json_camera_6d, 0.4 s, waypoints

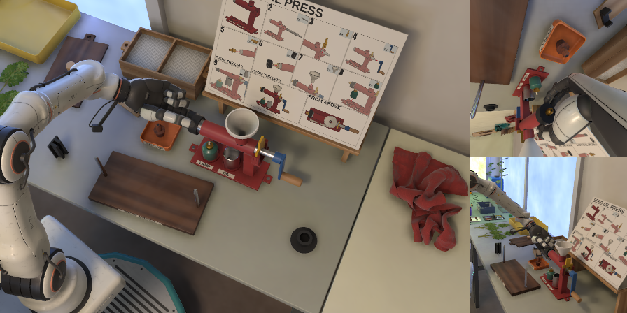R -116 -91 1342, 91 37 -19, 24 -8 97, 60, tips 21 26 176, 34 106 178, 9 108 178, -14 57 84, -31 58 75. Base. Camera 1307, 0 -46 -89
{"arm": {"position": [-0.116, -0.091, 1.342], "rotation": [-0.346, 0.925, 0.159, 0.238, -0.077, 0.968], "gripper": 0.060, "thumb": [0.021, 0.026, 0.176], "index": [0.034, 0.106, 0.178], "middle": [0.009, 0.108, 0.178], "ring": [-0.014, 0.057, 0.084], "little": [-0.031, 0.058, 0.075]}, "base": [0.000, 0.000, 0.000]}

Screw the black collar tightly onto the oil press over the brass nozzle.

{"arm": {"position": [-0.115, -0.091, 1.343], "rotation": [-0.420, 0.816, -0.397, -0.004, 0.436, 0.900], "gripper": 0.061, "thumb": [0.022, 0.025, 0.176], "index": [0.034, 0.107, 0.178], "middle": [0.009, 0.108, 0.178], "ring": [-0.014, 0.057, 0.090], "little": [-0.030, 0.056, 0.084]}, "base": [0.000, 0.000, 0.000]}
